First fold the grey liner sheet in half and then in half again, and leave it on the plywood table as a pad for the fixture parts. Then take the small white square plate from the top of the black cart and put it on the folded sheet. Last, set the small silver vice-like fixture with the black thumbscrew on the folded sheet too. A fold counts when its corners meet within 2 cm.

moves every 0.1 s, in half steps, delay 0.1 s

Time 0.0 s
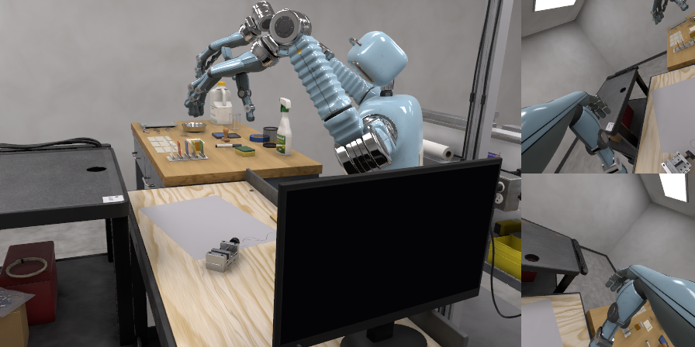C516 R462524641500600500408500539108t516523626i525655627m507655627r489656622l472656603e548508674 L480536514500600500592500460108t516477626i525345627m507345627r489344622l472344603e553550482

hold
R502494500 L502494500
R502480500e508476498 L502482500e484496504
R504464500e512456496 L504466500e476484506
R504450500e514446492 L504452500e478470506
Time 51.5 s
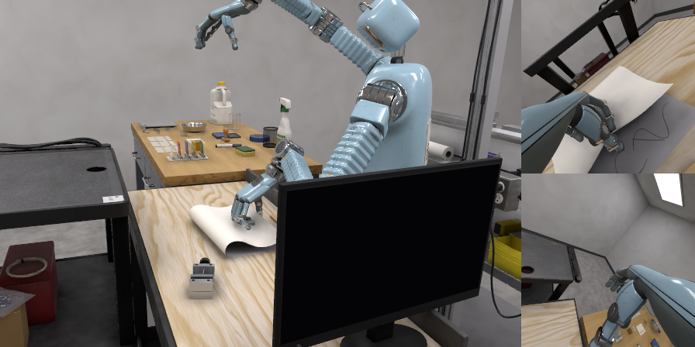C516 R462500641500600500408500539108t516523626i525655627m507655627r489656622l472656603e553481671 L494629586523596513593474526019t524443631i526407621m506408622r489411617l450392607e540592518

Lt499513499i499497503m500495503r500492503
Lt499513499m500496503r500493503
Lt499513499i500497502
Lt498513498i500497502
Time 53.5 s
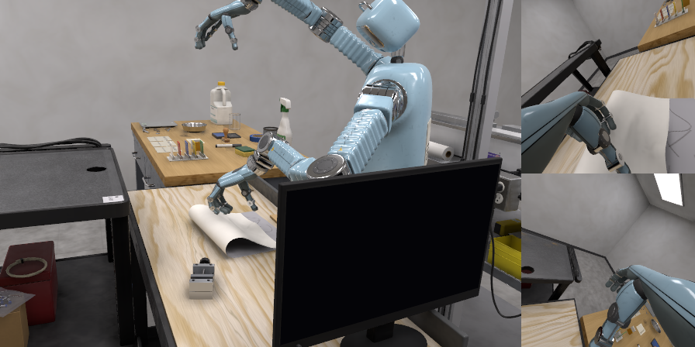C516 R462500641500600500408500539108t516523626i525655627m507655627r489656622l472656603e553481671 L480616579515599503593487466062t521479627i525400627m507400627r489399623l450392607e541568495

L486494492502534506500t499503499
L486494490502532506500
L486494490502532508500t500503499
L488494490502534508500t500503499
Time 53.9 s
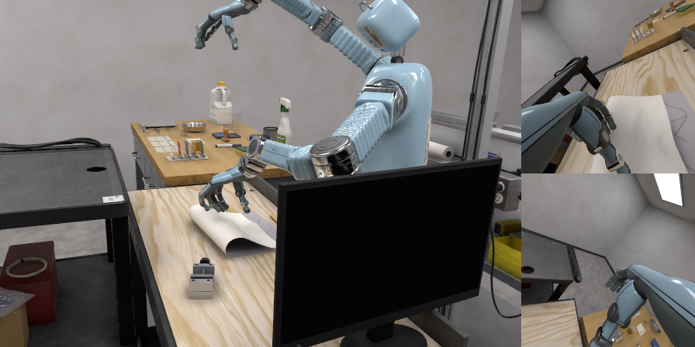C516 R462500641500600500408500539108t516523626i525655627m507655627r489656622l472656603e553481671 L477615577511599501582492443063t520479627i525400627m507400627r489399623l450392607e541556490

L486492490502534506500t500503499
L486492490502534506500
L486492490502532508500
L486494490502530508500
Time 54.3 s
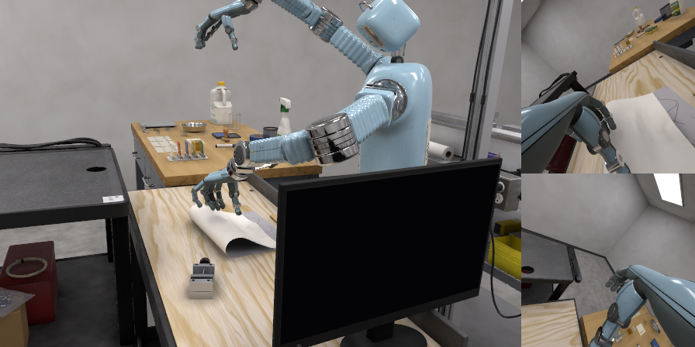C516 R462500641500600500408500540108t516523626i525655627m507655627r489656622l472656603e553481671 L473614574505600500564496423064t521480626i525400627m507400627r489399623l450392607e538543489

L488494492500526506500
L492494494500522504500
L498498498502514502500
L500500500
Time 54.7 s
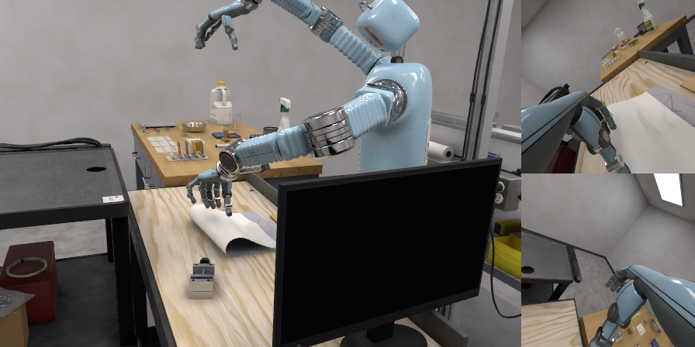C516 R462500641500600500408500539108t516523626i525655627m507655627r489656622l472656603e553481671 L470612572500600500547500412064t521480626i525400627m507400627r489399623l450392607e537542490

hold
hold
Ll498502500
Li501492503m500497501
Lt498500500i501476505m500484504r500491503l498499502
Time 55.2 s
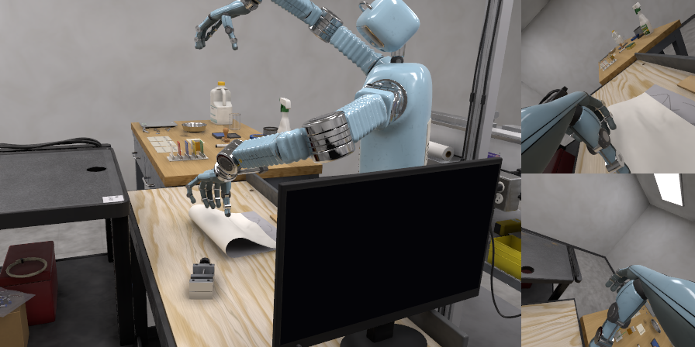C516 R462500641500600500408500539108t516523626i525655627m507655627r489656622l472656603e553481671 L470612572500600501546501411064t521480626i525400627m507400627r489399623l450392607e537544490

Lt497498500i500466504m500472504r500478504l501486506
Lt496499500i499457498m500457500r500456502l507466503
Lt497499500i499469496r500461500l519458495
Li500480495m500478498r500470496l518469491
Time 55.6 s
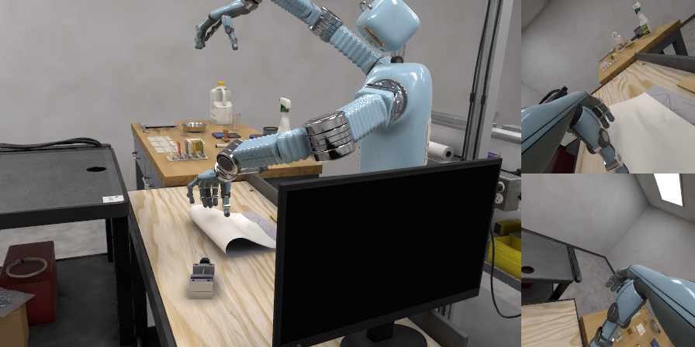C516 R462500641500600500408500539108t516523626i525655627m507655627r489656622l472656603e553481671 L470612572500600501546501411094t518479626i525365632m507372632r489377627l450376612e537544490

Lm500487497r500484496l515486493
Lr500492497l508499500
Ll505501501
Lm500498499l502499499
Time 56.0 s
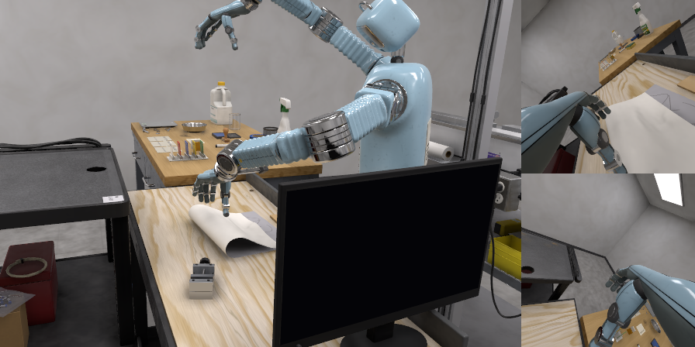C516 R462500641500600500408500539108t516523626i525655627m507655627r489656622l472656603e553481671 L470612572500600501546501411108t516479626i525345627m507347628r489345623l470345604e537544490

hold
Lt500499500
hold
hold
L502518500498500500500t500498500i500502500m500502500r500502500l500502502
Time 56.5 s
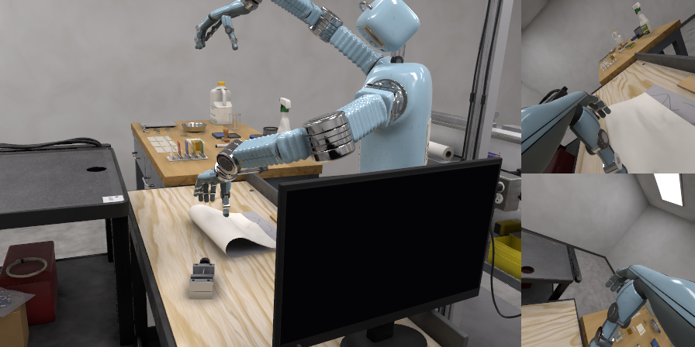C516 R462500641500600500408500539108t516523626i525655627m507655627r489656622l472656603e553481671 L470612572500600501546501411108t516477627i525345627m507345627r489344623l472346604e537544490

L502536502t500495500i500505500m500505500r500505500l500504502
L500544502i500505500l500504502
L502542502t500496500i500505500m500505500r500505500l500502500
L510538504t500496501i500504500m500504500r500504500l500498497
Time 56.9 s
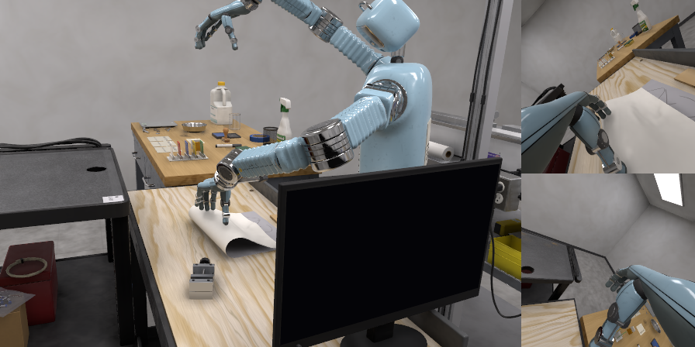C516 R462500641500600500408500539108t516523626i525655627m507655627r489656622l472656603e553481671 L470620573500600500546500411106t516473627i525350627m507349627r489349623l473352610e536548491

L520530508t500498500i500502500m500501500r500506500l499500496
L528520514t500492501i500506502m500503501r500505500l499500496e500496498
L534516518t500485500i499511502m500507501r500506500l499504497
L528516516t500490500i500508501m500506500
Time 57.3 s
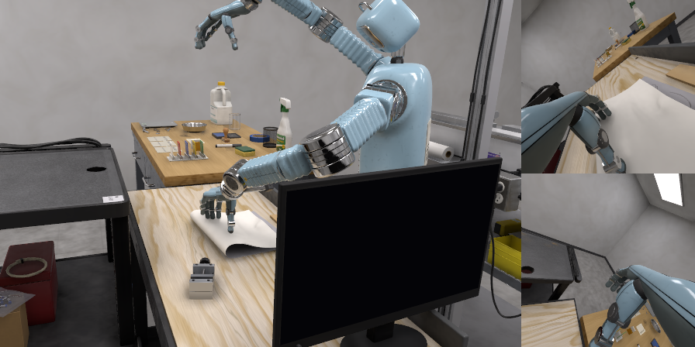C516 R462500641500600500408500540108t516523626i525655627m507655627r489656622l472656603e553481671 L475626575500600500546500411097t517467627i525355628m507353628r489355622l473354607e537551491

L520520510t500496500i500503500m500503500r500503500
Lt500502501m500501500r500503500l500502499
L504504502t500501499i500499499r500504500l500503500
Lt500502499i500498499
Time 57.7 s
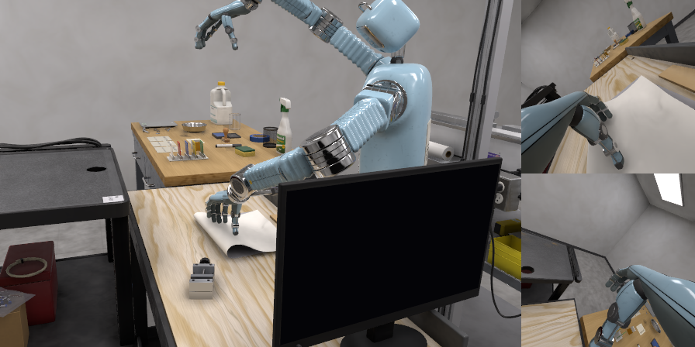C516 R462500641500600500408500539108t516523626i525655627m507655627r489656622l472656603e553481670 L478629577500600500546500411085t516461629i525361629m507358628r489359622l472357606e537552491

Lt500503498l500501500
Lm500499499
Lt500502499i500499499
Li500498499
L500500502500494500500
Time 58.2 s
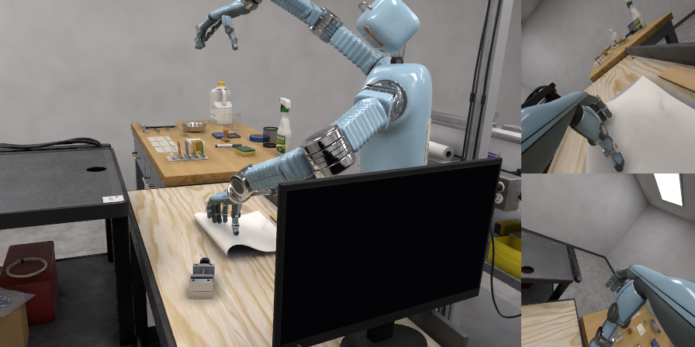C516 R462500641500600500408500539108t516523626i525655627m507655627r489656622l472656603e553481670 L478630577500600500546500411090t516465627i525359628m507357627r489362622l472359606e537552491

L500500508500490500500i500499500r500501500l500501500
L500498510500490500500m500501500
L500498510500490500500i500501500
L500500508500490502500e508516500
